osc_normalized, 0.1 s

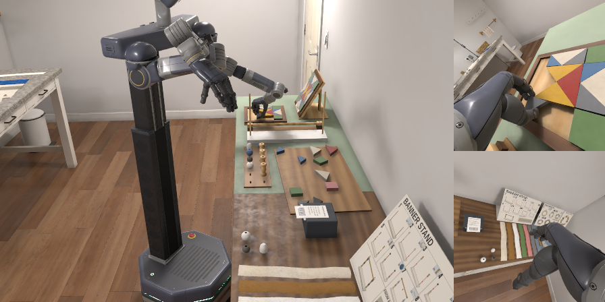R 545 -403 537, 3 0 -100, 100 -9 3, 96, tips 15 -12 123, 21 106 124, 4 106 125, -13 107 122, -28 104 102. L 148 631 46, -19 5 -98, 94 -27 -19, 23, tips 15 -27 124, 24 -65 126, 6 -66 125, -10 -43 56, -22 -42 51. Base. Camera 1225 -1439 1009, -48 75 -46, 85 52 -4

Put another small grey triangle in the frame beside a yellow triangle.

[0.000, 0.000, 0.000, 0.000, 0.000, 0.000, -1.00, 0.000, 0.000, 0.000, 0.000, 0.000, 0.000, 0.000, 0.000, 0.000, 0.000, 0.000, 0.000, 0.000, 0.000, 0.000, -0.003, 0.000, -0.018, 0.000, 0.000, 0.000, 0.82, 0.000, 0.000, 0.000, 0.000, 0.000, 0.000, 0.000, 0.000, 0.000, 0.000, 0.000, 0.000, 0.000, 0.000, 0.000, 0.000, 0.000, 0.000]
